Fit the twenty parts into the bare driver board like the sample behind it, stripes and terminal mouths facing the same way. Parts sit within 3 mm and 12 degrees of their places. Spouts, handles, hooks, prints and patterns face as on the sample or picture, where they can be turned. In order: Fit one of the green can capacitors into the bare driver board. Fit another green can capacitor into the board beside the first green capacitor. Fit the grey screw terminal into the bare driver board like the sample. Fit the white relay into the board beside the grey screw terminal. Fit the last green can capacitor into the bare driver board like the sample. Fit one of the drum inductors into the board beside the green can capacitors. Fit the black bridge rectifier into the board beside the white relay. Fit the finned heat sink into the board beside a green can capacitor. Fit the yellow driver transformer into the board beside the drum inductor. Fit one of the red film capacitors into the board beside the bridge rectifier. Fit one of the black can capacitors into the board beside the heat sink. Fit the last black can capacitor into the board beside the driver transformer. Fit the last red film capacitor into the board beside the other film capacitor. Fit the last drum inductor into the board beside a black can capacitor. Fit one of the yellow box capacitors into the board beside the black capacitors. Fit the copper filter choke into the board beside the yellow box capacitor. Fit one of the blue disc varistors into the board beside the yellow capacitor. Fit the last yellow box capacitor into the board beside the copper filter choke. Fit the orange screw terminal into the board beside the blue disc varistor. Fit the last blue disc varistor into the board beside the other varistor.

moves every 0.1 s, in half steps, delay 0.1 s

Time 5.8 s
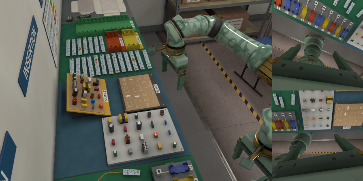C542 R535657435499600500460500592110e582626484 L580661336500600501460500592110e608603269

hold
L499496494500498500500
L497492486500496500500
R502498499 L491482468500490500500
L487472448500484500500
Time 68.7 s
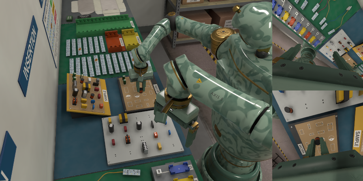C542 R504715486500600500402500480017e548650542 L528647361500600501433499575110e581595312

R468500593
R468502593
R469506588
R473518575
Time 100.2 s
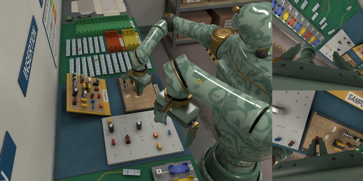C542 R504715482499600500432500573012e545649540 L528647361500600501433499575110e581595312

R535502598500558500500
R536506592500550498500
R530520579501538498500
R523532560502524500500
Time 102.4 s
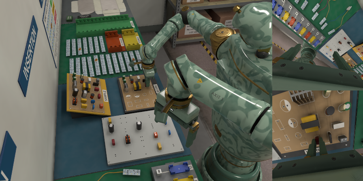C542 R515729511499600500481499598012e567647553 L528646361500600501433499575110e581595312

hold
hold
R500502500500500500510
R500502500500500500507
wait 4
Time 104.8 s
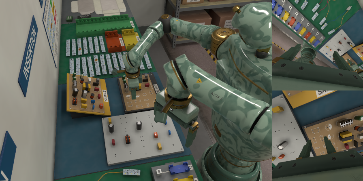C542 R494717475500600501490499599043e538649533 L528647361500600501433499575110e581595312

R451498411499506502500
R451498411499508502500
R449498412498508500500
R449498414500508500500
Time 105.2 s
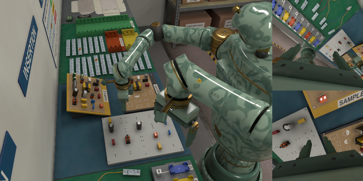C542 R483717455500600501495499600043e525650516 L528646361500600501433499575110e581595312

R455500419500506502500
R461502427499506502500
R467508442499506502500
R472512455499504502500
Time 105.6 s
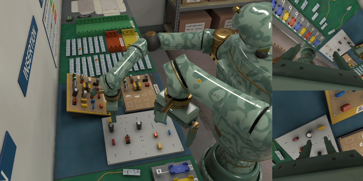C542 R474717438500600501501499600043e518651496 L528647361500600501433499575110e581595312

R482514469499502502500
R490514486500502502500
R497510497
hold
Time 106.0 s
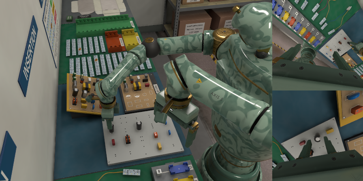C542 R470720433500600501503499600043e517654486 L528647361500600501433499575110e581595312

hold
R500500502
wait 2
R502510501
R502520501498500500500
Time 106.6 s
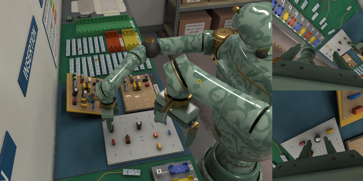C542 R470720433499600501503499600043e517654486 L528647361500600501433499575110e581595312

R502526501
R502524500
R502518500
hold
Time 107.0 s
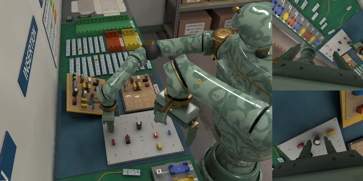C542 R470726433499600500503500600043e517657486 L528647361500600501433499575110e581595312

hold
R500500500500500500460
R500500500500500500460
R502500500500500500460
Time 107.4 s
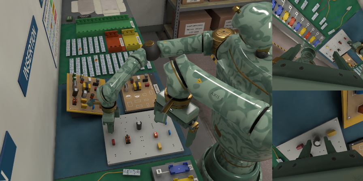C542 R470727433499600500503500600040e517658486 L528646361500600501433499575110e581595312

hold
hold
R502498500502500500500
R502498500506500500500
R502498500511500501500
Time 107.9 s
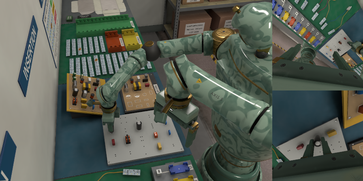C542 R470727433500600501503499600025e517658485 L528647361500600501433499575110e581595312

R501498498515500500500
R501498498518500499500
R501498498519500501500
R500498498518500499500
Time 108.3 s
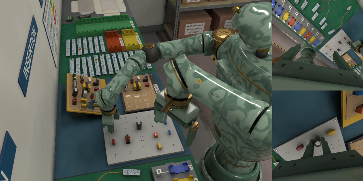C542 R470727432500599510503490599025e517657479 L528646361500600501433499575110e581595312

R500498498518500499500
R500498498520500499500
R500498498519498501500
R500498498519498501500
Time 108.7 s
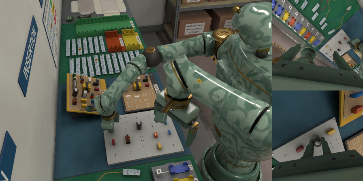C542 R470726432501597523503477597025e517656470 L528647361500600501433499575110e581595312

R500500498516500500500
R500498498513500501500
hold
R501498504494500501500
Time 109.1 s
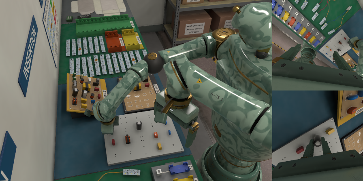C542 R470726431501594535503465594025e519657461 L528647361500600501433499575110e581595312

R500498506484500500500
R500498506482500501500
R501498504486500501500
R501496504490500501500
